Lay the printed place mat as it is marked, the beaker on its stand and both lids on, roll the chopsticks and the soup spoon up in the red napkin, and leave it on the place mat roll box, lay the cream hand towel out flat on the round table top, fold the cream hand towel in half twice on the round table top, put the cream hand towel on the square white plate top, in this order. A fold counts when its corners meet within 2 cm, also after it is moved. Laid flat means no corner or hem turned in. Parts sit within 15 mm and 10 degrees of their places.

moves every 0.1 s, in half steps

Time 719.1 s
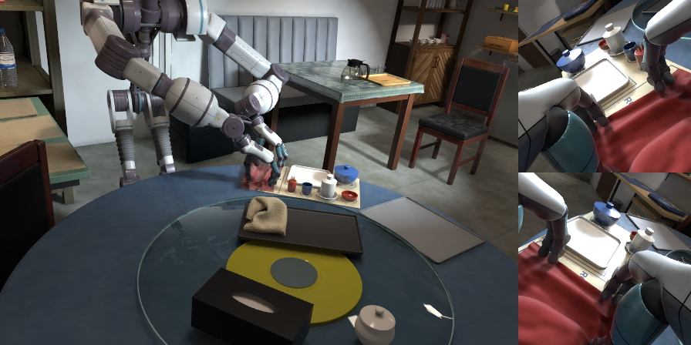C526 R518688635503599510599498490062t521517653i530598655m506601656e389582622 L526689673499600492404501530067t521486653i530399655m506398655e529630797

R504484499 L503490501
R503476501m500498499 L503482501m500501500
R500470500 L503478501
R497468499 L502474499
R492470498499500503500t500503500i500497500m500497500 L501472502t500496500i500503500m500503499e510482501
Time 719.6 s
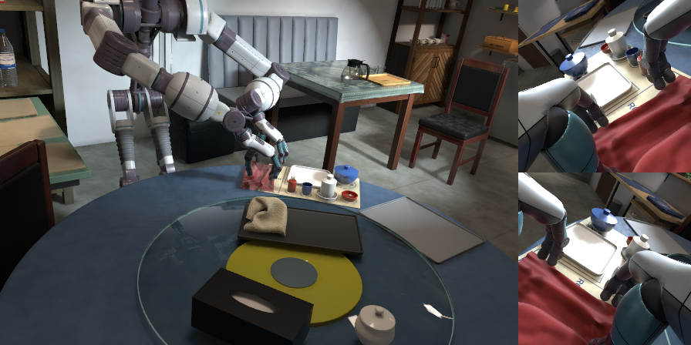C526 R518682635503599510599498490061t521517653i530598655m506599655e388579621 L526685673499600492405501530067t521486653i530399655m506398655e530629797

R481472500499502503500t500505500i500495500m500495500 L499470510t500493500i500507500m500507499e512478507
R468476502498502504500i500495500m500495500 L499470520t500490500i500510500m500509500
R452484503496502505500t500504500i500495500m500495500e470466484 L495472529t500496500i500505500m500505500
R446484502497504507500t500504500m500496500e467462483 L494470535t500497500i500504500m500504500
R443484501497504507500t500501500m500499500 L495470539t500498500m500503500
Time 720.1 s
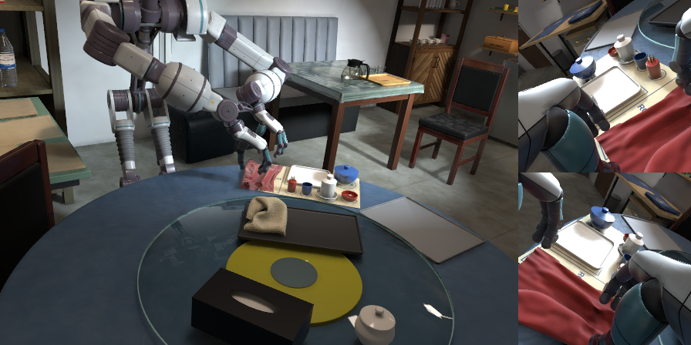C526 R507676635499600508599502487047t521523653i530591655m506591655e382570617 L525676679499600492405501530049t522477653i530408655m506408654e533623801

R443486501497504507500t500507499i500495499m500498499 L494472542t500499500m500501500
R443484501495504508500t500502500i500499500m500499500 L495470539t500493499i500505499m500502499
R444484503495504508500t500503500i500498500m500498500 L493472540t500499500i500501500m500501500
R444486503497502507500t500499500i500502500m500500501e465472490 L496470541t500497500i500502500
R444486503497502507500t500499500e465472490 L496472541t500502501i500498501
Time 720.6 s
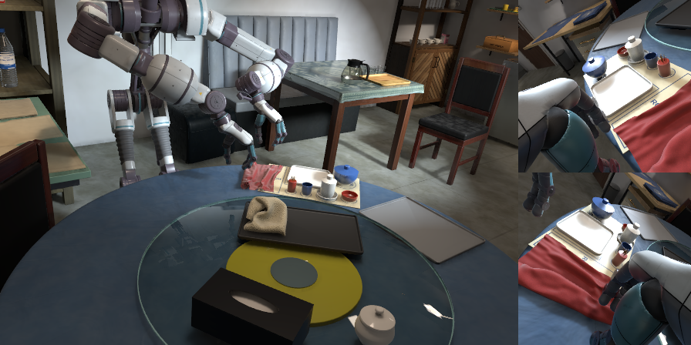C526 R494673635495600504599506484042t521527653i530589655m506590654e372564614 L524670688499600492405501530043t522474653i530411654m506410654e535614811

R446486502497504507500e466474491 L495474537i500498500
R453492502497504507500 L495480529t500501500
R468492499499502506500 L499482520
R481496500 L499494513
R493498500
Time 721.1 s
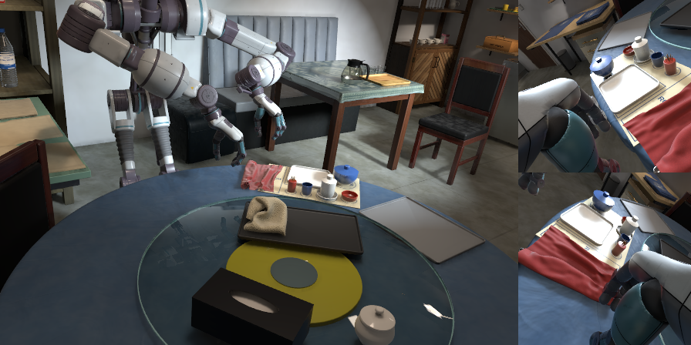C526 R484670636491600503598510482044t521526653i530590654m506591655e365560612 L523665695499600492405501530044t522474653i530409654m506410654e536606816

hold
hold
R504502507499500503500t500503500i500498500m500496499
R510504515499498506500t500506500i500494500m500492499
R519508528501498509500t500509500i500491500m500490500 L501500502
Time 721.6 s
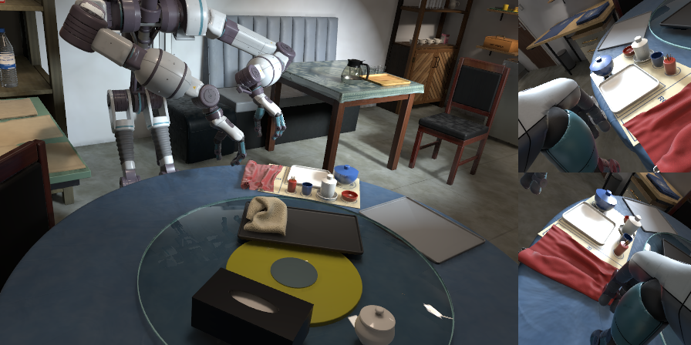C526 R484670637489599502598511482038t521529653i530588654m506587654e367560612 L523665695499600492405501530044t522474653i530409654m506410654e536607816

R528510539502498513500t500511500i500490500m500489500
R533512547503496515500t500509500i500496500m500496500
R534512549501496516500t500503500i500496500m500496500e566512521
R533514550502496518500i500499500m500499500e559530521
R533514550504496517500t500503499i500496499m500497499
